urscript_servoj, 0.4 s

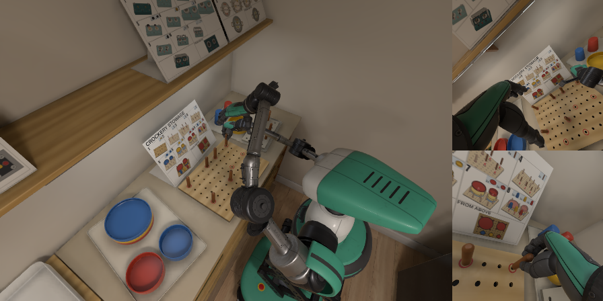R joints 61 37 -36 87 29 -83 44, 657 -276 983, 10 3 -99, 94 -33 9, 9, tips 17 36 125, 22 61 126, 3 58 124, -10 40 66, -21 39 59. L joints 137 5 -80 65 -91 101 -121, 485 -59 1326, 0 0 -100, -100 0 0, 96, tips 15 12 123, 21 -106 124, 4 -106 125, -13 -107 122, -28 -104 102. Torso joints 248. Base. Camera 190 495 1895, 34 -56 -75, -83 -55 4
servoj([1.0620, 0.6473, -0.6212, 1.5165, 0.5087, -1.4481, 0.7697]) # right
rq_move(231) # right
set_thumb([0.017, 0.036, 0.125]) # right
set_index([0.022, 0.061, 0.126]) # right
set_middle([0.003, 0.058, 0.124]) # right
set_ring([-0.010, 0.040, 0.066]) # right
set_little([-0.021, 0.039, 0.059]) # right
servoj([2.3935, 0.0921, -1.3985, 1.1280, -1.5961, 1.7582, -2.1054]) # left
rq_move(0) # left
set_thumb([0.015, 0.012, 0.123]) # left
set_index([0.021, -0.106, 0.124]) # left
set_middle([0.004, -0.106, 0.125]) # left
set_ring([-0.013, -0.107, 0.122]) # left
set_little([-0.028, -0.104, 0.102]) # left
set_torso([0.248])
set_base([0.000, 0.000, 0.0000])

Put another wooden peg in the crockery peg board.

servoj([1.0365, 0.6480, -0.6247, 1.5134, 0.4969, -1.4208, 0.7773]) # right
rq_move(255) # right
set_thumb([0.017, 0.048, 0.122]) # right
set_index([0.021, 0.055, 0.125]) # right
set_middle([0.003, 0.052, 0.122]) # right
set_little([-0.022, 0.039, 0.060]) # right
set_base([0.000, 0.000, 0.0001])
